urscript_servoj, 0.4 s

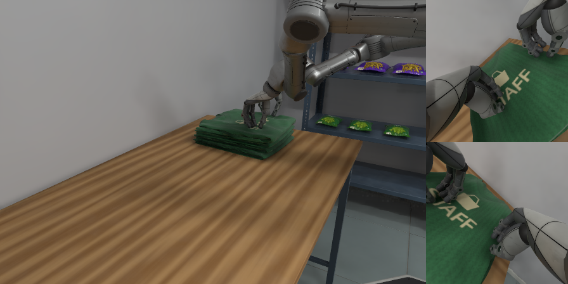R joints 63 50 -78 97 40 -55 67, 733 -170 91, 0 0 -100, 98 18 0, 13, tips 16 36 134, 25 65 135, 7 66 135, -11 66 132. L joints 93 31 -116 93 43 -44 104, 717 -1 91, 0 0 -100, -99 17 0, 13, tips 16 -36 134, 25 -65 135, 7 -65 135, -12 -66 131. Torso joints 749. Base. Camera 246 1099 475, 48 -80 -36, -86 -52 0
servoj([1.0990, 0.8651, -1.3662, 1.7005, 0.6928, -0.9556, 1.1706]) # right
rq_move(222) # right
set_thumb([0.016, 0.036, 0.134]) # right
set_index([0.025, 0.065, 0.135]) # right
set_middle([0.007, 0.066, 0.135]) # right
set_ring([-0.011, 0.066, 0.132]) # right
servoj([1.6178, 0.5341, -2.0284, 1.6215, 0.7580, -0.7685, 1.8224]) # left
rq_move(222) # left
set_thumb([0.016, -0.036, 0.134]) # left
set_index([0.025, -0.065, 0.135]) # left
set_middle([0.007, -0.065, 0.135]) # left
set_ring([-0.012, -0.066, 0.131]) # left
set_torso([0.749])
set_base([0.000, 0.000, 0.0000])

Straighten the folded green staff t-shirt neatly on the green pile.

servoj([1.0893, 0.8566, -1.3730, 1.6851, 0.6787, -0.9411, 1.1752]) # right
rq_move(220) # right
set_thumb([0.016, 0.035, 0.135]) # right
set_middle([0.007, 0.065, 0.135]) # right
servoj([1.5999, 0.5270, -2.0287, 1.6078, 0.7395, -0.7664, 1.8297]) # left
set_index([0.025, -0.066, 0.135]) # left
set_base([0.000, 0.000, 0.0001])
